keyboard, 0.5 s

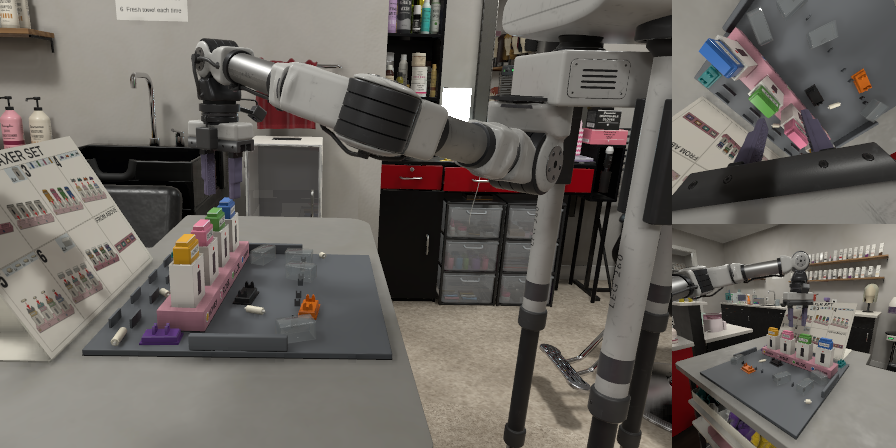R -201 189 910, -1 100 0, 87 1 -49, 47. Base. Camera 379, 1 26 96, 100 -2 0

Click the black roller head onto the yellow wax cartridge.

> d30 f50 s41 e40 z21
